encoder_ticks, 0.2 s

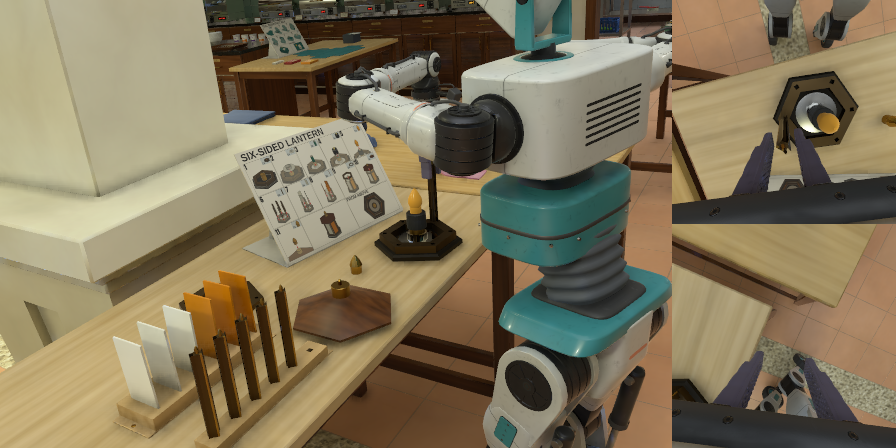R joints 88 85 -83 128 -87 94 101, 330 -360 973, 0 0 -100, -85 -53 0, 62. L joints 96 -6 -90 70 96 -91 86, 449 -95 988, -1 0 -100, -19 98 0, 31. Torso joints 386. Base. Camera -614 1001 1502, 74 -55 -38, -63 -77 -11
3049,3013,1099,3500,1054,3117,3196,62,3136,1984,1018,2840,3140,1014,3031,31,386,0,0,2048

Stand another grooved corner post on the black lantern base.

3049,3013,1099,3500,1054,3117,3196,62,3145,1983,1027,2838,3147,1003,3031,31,386,0,0,2048
